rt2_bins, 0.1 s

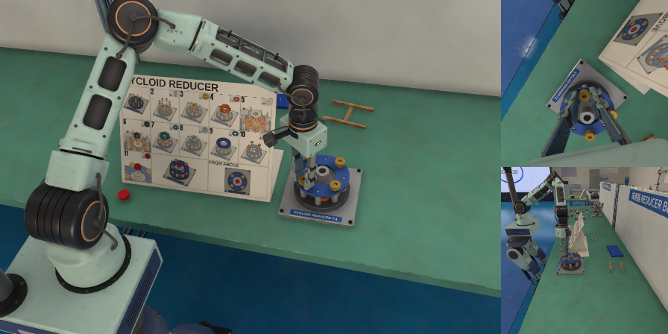R 405 -349 100, 0 0 -100, 61 80 0, 24. Base. Camera -387 -499 1024, 64 23 -74, 25 -96 -8

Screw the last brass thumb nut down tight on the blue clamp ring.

0 128 128 128 128 128 128 191 128 128 128
